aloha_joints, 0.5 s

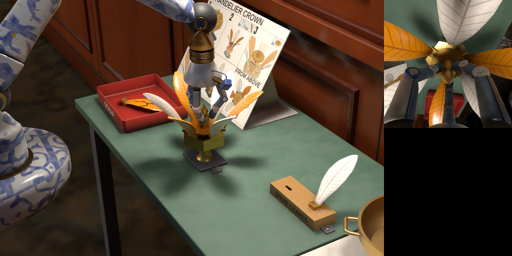R joints -21 41 -41 91 30 60 169, 561 -58 934, 0 1 -100, -95 31 0, 23, tips 0 -19 146, 18 5 145, -15 12 146. Torso joints 526. Base. Camera -54 -1323 1694, 36 79 -49, 90 -44 -4
[-0.373, 0.714, -0.719, 1.591, 0.528, 1.043, 2.957, 0.16, 0.000, -0.019, 0.146, 0.018, 0.005, 0.145, -0.015, 0.012, 0.146, 0.526, 0.000, 0.000, 0.000]

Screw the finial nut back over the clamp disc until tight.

[-0.412, 0.730, -0.787, 1.588, 0.574, 1.071, 2.933, 0.18, 0.000, -0.021, 0.146, 0.020, 0.006, 0.145, -0.016, 0.013, 0.146, 0.526, 0.000, 0.000, 0.000]
